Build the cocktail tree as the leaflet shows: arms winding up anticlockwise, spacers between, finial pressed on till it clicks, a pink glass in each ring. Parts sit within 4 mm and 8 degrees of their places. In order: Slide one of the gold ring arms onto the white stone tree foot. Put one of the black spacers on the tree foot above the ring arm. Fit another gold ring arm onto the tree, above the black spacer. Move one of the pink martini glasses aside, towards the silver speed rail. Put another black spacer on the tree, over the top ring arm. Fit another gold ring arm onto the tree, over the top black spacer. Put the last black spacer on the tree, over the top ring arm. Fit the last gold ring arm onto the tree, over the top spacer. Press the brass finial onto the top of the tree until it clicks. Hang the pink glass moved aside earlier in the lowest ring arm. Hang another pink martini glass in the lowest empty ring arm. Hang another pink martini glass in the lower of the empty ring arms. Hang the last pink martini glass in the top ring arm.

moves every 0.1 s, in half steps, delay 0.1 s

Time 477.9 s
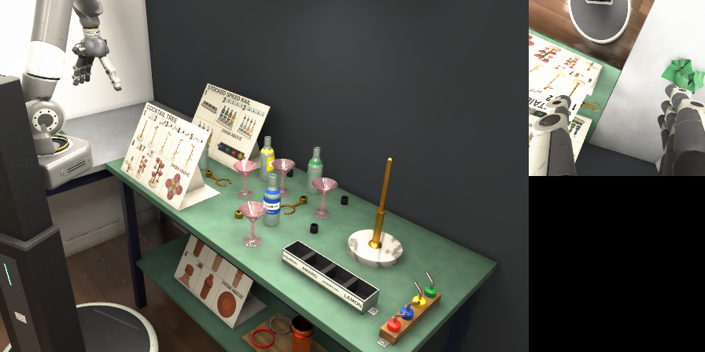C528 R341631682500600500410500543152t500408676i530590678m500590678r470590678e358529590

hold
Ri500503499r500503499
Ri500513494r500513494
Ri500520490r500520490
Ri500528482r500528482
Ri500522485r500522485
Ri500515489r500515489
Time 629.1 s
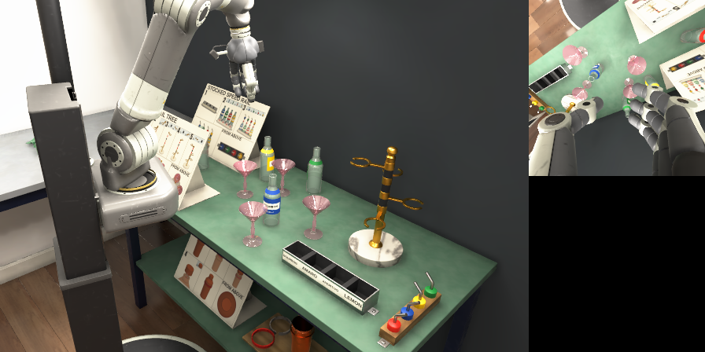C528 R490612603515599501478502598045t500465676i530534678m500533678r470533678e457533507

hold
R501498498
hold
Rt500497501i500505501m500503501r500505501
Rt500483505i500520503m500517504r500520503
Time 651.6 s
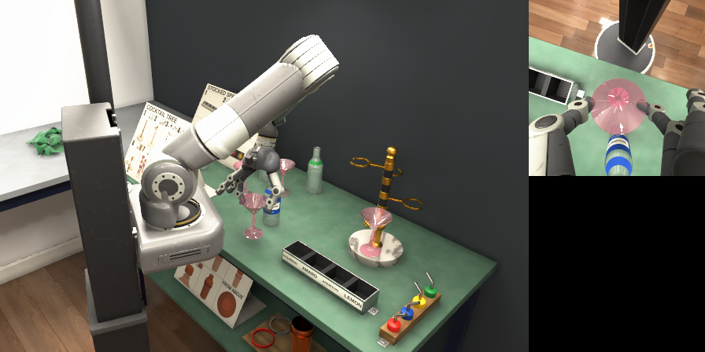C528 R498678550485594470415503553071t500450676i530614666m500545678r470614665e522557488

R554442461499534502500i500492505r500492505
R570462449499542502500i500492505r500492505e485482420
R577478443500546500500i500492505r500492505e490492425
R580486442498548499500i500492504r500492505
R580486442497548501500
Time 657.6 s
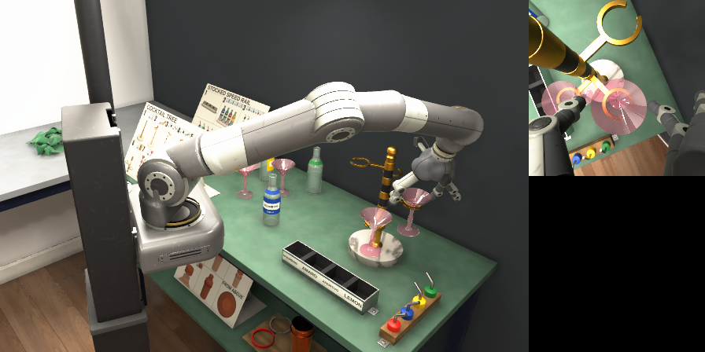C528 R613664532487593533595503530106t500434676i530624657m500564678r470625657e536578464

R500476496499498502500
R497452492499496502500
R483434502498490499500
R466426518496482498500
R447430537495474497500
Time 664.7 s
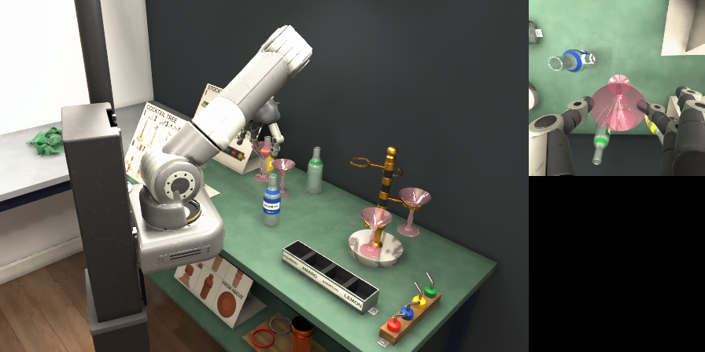C528 R506662609503600498436503577072t500449676i530603673m500544678r470601674e514560517

R573442439498504499500e503470434
R572444441498504499500i500497501r500499500
R577450443i500496502r500499500
R583456449498502499500
R591468455497504501500r500498501
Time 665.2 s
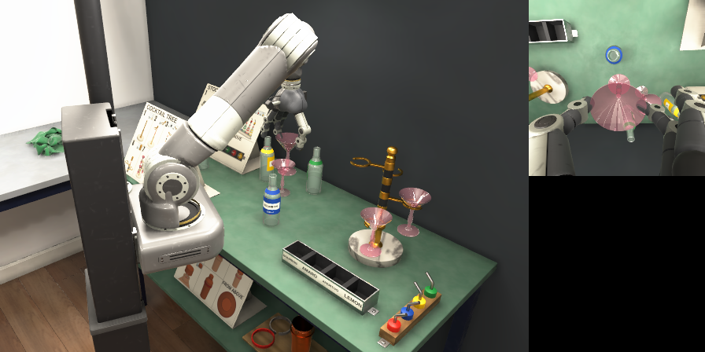C528 R529646590502600498438503578072t500449676i530596676m500544678r470597676e514550496

R598476463
R602488472498504499500e524518488
R604498478
R606504483500504500500
R607506486
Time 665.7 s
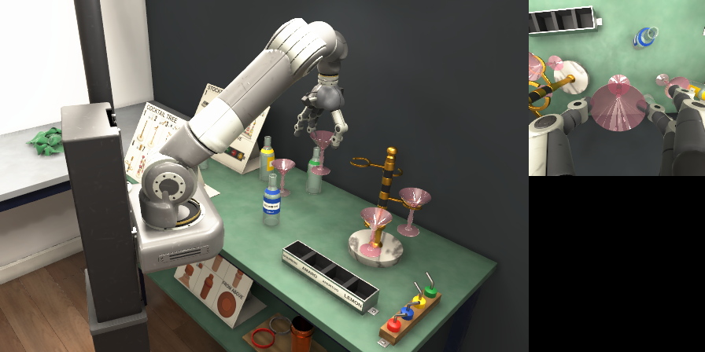C528 R554641582502600497440503580072t500449676i530594677m500544678r470595676e519554493

R607508486499502497500
R607508486499504497500
R607508486e530552525
R605506480e529554526
R600504473501502498500e525550526
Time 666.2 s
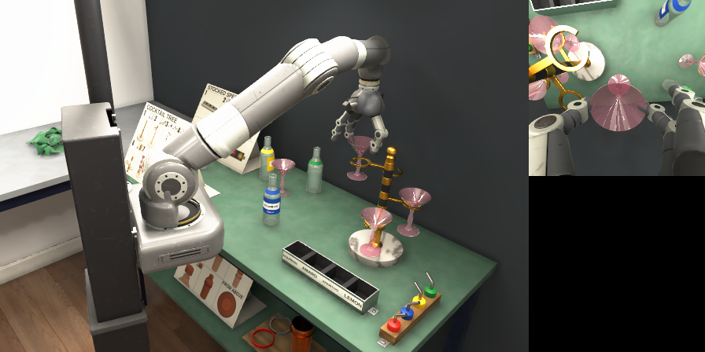C528 R587644578501600497443503582072t500449676i530594677m500544678r470595676e528569501

R591502469e521546525
R571502472e516538522
R551500477e510528515
R527498487499500497500
R513498493
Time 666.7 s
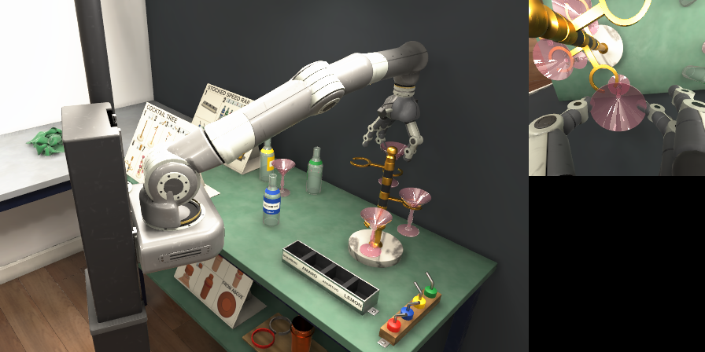C528 R607644571502600497443503582072t500449676i530594677m500544678r470595676e532579506

hold
hold
hold
R496502487
R492504473
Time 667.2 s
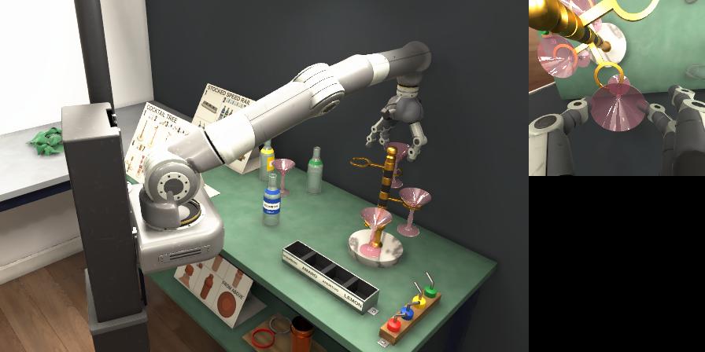C528 R608644570502600497443504582072t500449676i530594677m500544678r470595676e532579506

R485504463
R482504461
R483514468
R488524476
R493530487
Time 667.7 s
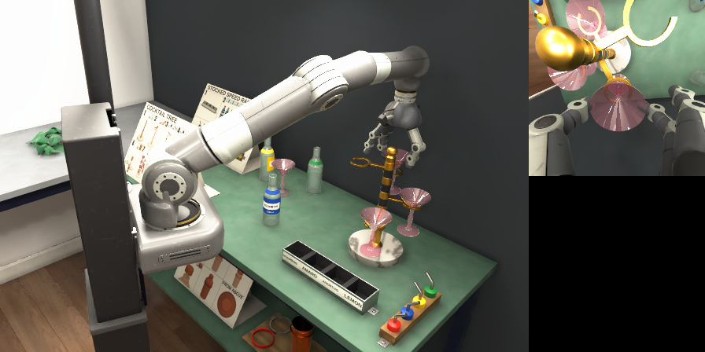C528 R604647561503600497443504582072t500449676i530594677m500544678r470595676e532572494

R499528497t500507500m500490499
R500516500t500502500m500497500
R500504500t500499500m500501500
Rt500496500m500503500
Rt500495500m500504500
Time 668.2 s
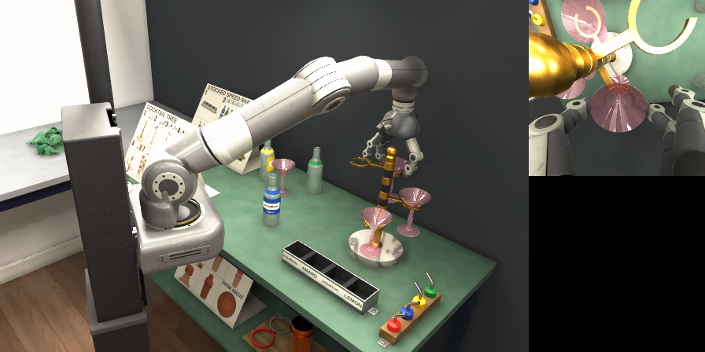C528 R603652560503600497443504582071t500450675i530594677m500545678r470595676e533572492

Rt500495500m500505500
Rt500488500i500515492m500514500r500514492
Rt500486500i500522487m500516500r500520488
Rt500490500i500523486r500521487
Ri500516489r500516489
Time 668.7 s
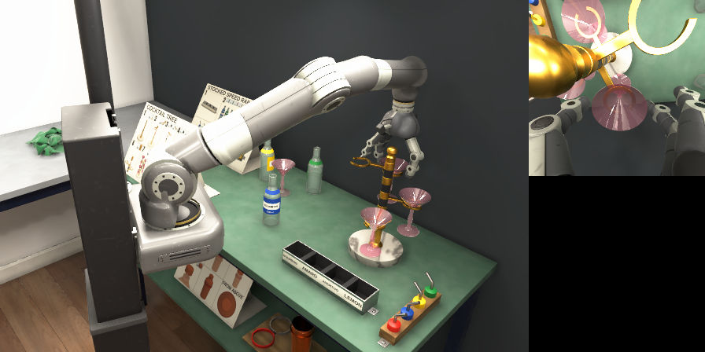C528 R603652560503600497443504582095t500439676i530606671m500557678r470605671e533572491

Rt500498500i500510492r500511491
Ri500505495r500507494
Ri500503497
Ri500504496r500503498
Ri500503497
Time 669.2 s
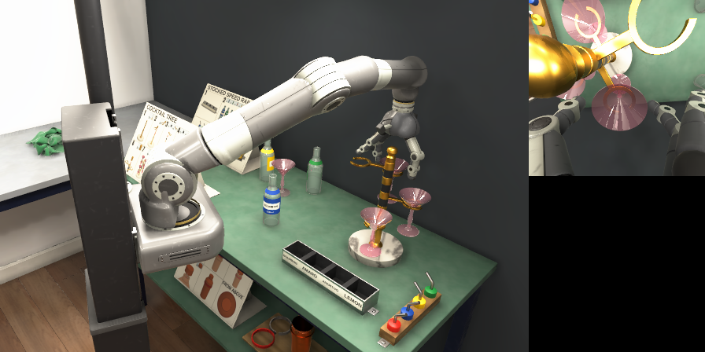C528 R603652560503600497443504582106t500434676i530620661m500563678r470624657e533572492

hold
Ri500503497
Ri500503497
Ri500503497
Ri500503497
Ri500503497
R500496500
R496476503
R492454507500502500500
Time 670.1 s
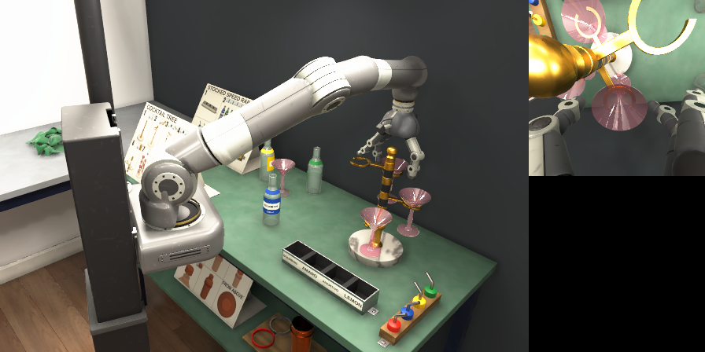C528 R603652560503600497443504582106t500434676i530616664m500563678r470625657e533572492

R475438521500508500500i500506495e484478510
R459438535500516500500
R444456552500522500500
R427480566500526500500i500505496
R421502569500528500500i500505496
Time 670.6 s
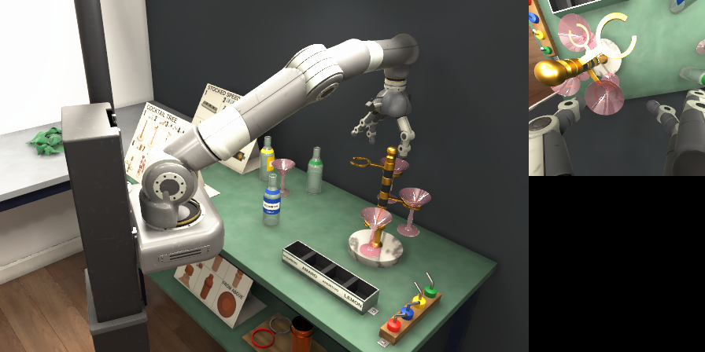C528 R595638567502600497453504588106t500434676i530618663m500564678r470625657e528566495

R421516569500530500500i500505496e486494527
R424524568500530500500i500504496e492502528
R425528567502528501500
R424530568502528501500
R424530568502528501500
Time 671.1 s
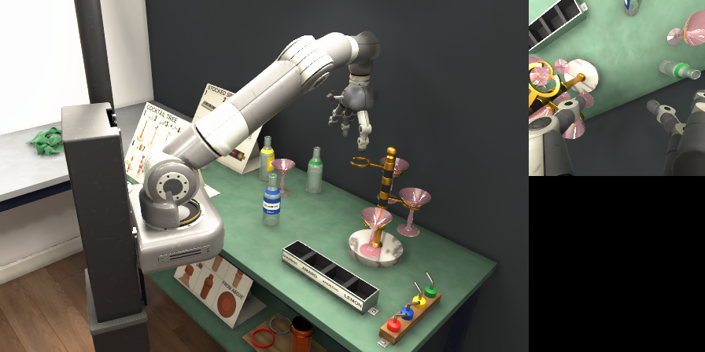C528 R571643589502600496483504598106t500434676i530624658m500564678r470625657e523564506

R423530566501528503500
R425530567500528500500
R425530567500528500500e488516545
R422532567502528501500e490520545
R425532567502528501500e484520548
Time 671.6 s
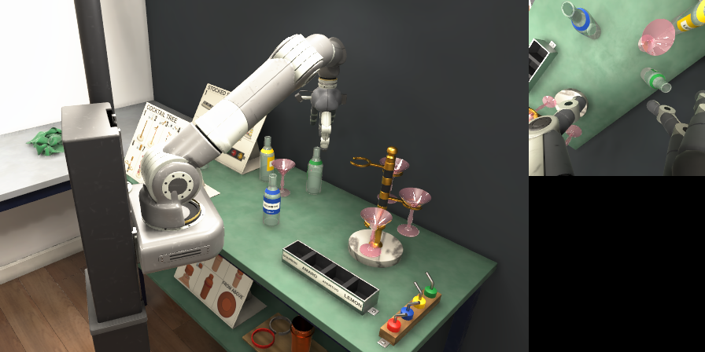C528 R551651606500600496508504600106t500434676i530624657m500564678r470625657e519566516

R425530567502526501500e479520552
R424530568502526501500e479522552
R427536566501528498500e478526551
R438552553501524498500
R452564540502516501500
